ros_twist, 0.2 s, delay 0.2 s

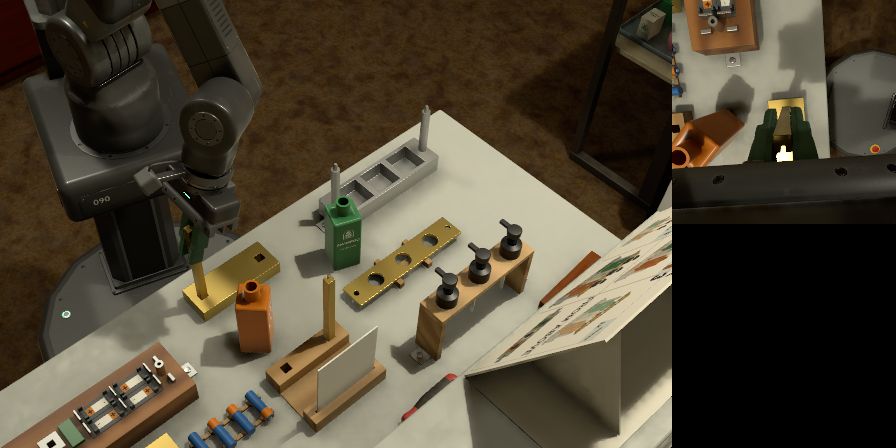R 406 14 135, 9 -30 -95, -96 -28 0, 12. Camera 1202 -127 1128, -58 27 -77, 41 91 0

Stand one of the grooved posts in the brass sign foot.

twist: {linear: {x: 0.001, y: -0.003, z: -0.019}, angular: {x: 0.00, y: 0.00, z: 0.00}}
gripper: {position: 0.000}
